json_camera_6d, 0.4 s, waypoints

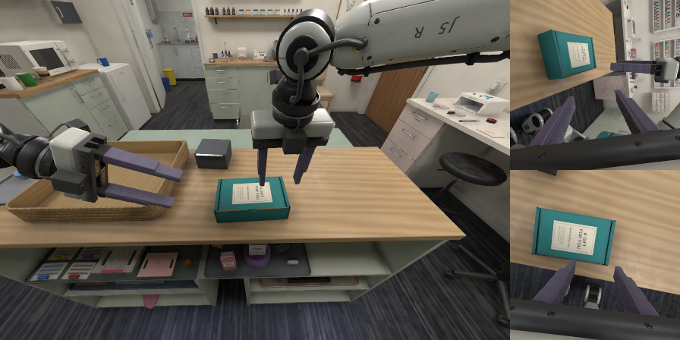R 58 20 400, -1 64 76, 100 -5 6, 72. L -171 39 345, 88 30 36, 46 -69 -56, 77. Base. Head 0 41. Camera 446, 0 -75 -66
{"right": {"position": [0.058, 0.020, 0.400], "rotation": [-0.078, -0.763, 0.641, 0.997, -0.052, 0.058], "gripper": 0.072}, "left": {"position": [-0.171, 0.039, 0.345], "rotation": [-0.076, -0.662, 0.745, 0.463, -0.686, -0.562], "gripper": 0.077}, "base": [0.000, 0.000, 0.000], "head": [0.001, 0.720]}

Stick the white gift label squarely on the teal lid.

{"right": {"position": [0.121, 0.023, 0.357], "rotation": [-0.078, -0.756, 0.649, 0.997, -0.053, 0.057], "gripper": 0.083}, "left": {"position": [-0.169, 0.045, 0.328], "rotation": [-0.068, -0.663, 0.745, 0.463, -0.683, -0.565], "gripper": 0.082}, "base": [0.000, 0.000, 0.000], "head": [0.003, 0.721]}
